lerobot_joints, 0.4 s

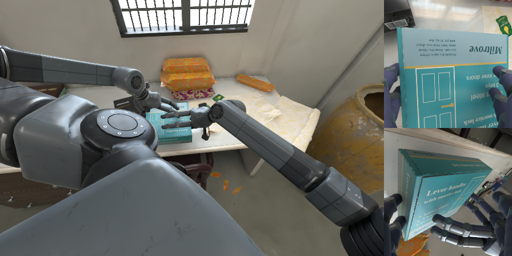R joints 69 -13 -92 82 100 -43 -85, 322 490 898, -42 69 -58, -82 -1 57, 151, tips 22 -88 176, 22 87 176, -22 87 176, -22 -89 175. L joints 61 143 -97 123 -78 37 -57, 277 603 874, 34 8 -94, 82 -51 26, 151, tips 22 87 176, 22 -87 176, -22 -88 176, -22 88 176. Torso joints 612. Camera 94 65 1430, 37 53 -77, 82 -57 0
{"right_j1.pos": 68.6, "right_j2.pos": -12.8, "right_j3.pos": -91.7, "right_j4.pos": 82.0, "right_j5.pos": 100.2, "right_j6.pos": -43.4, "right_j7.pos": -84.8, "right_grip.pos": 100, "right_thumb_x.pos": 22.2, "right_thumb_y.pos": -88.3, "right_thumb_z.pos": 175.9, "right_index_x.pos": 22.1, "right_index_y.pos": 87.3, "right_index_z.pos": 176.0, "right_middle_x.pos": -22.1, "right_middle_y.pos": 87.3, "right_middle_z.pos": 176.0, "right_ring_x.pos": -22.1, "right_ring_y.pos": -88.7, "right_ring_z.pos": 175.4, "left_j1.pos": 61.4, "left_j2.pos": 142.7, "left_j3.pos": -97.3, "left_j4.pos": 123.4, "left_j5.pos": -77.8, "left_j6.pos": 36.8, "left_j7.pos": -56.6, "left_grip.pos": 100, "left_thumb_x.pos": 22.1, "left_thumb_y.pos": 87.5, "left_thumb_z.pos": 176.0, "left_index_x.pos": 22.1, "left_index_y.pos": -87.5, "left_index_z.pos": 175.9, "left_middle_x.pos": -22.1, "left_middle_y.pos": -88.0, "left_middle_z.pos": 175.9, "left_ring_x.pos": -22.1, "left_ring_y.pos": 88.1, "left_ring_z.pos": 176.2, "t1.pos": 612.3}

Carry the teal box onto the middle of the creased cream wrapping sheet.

{"right_j1.pos": 68.2, "right_j2.pos": -11.5, "right_j3.pos": -91.7, "right_j4.pos": 83.7, "right_j5.pos": 99.3, "right_j6.pos": -41.0, "right_j7.pos": -83.2, "right_grip.pos": 93, "right_thumb_x.pos": 21.2, "right_thumb_y.pos": -75.0, "right_thumb_z.pos": 179.4, "right_index_x.pos": 22.1, "right_index_y.pos": 87.2, "right_index_z.pos": 176.1, "right_middle_x.pos": -22.1, "right_middle_y.pos": 87.2, "right_middle_z.pos": 176.1, "right_ring_x.pos": -22.1, "right_ring_y.pos": -74.5, "right_ring_z.pos": 180.1, "left_j1.pos": 62.0, "left_j2.pos": 139.7, "left_j3.pos": -95.8, "left_j4.pos": 122.4, "left_j5.pos": -77.1, "left_j6.pos": 38.1, "left_j7.pos": -58.2, "left_grip.pos": 93, "left_thumb_x.pos": 22.1, "left_thumb_y.pos": 87.6, "left_thumb_z.pos": 175.9, "left_index_x.pos": 22.1, "left_index_y.pos": -72.4, "left_index_z.pos": 180.5, "left_middle_x.pos": -22.1, "left_middle_y.pos": -72.7, "left_middle_z.pos": 180.5, "left_ring_x.pos": -22.1, "left_ring_y.pos": 88.2, "left_ring_z.pos": 176.2, "t1.pos": 612.1}
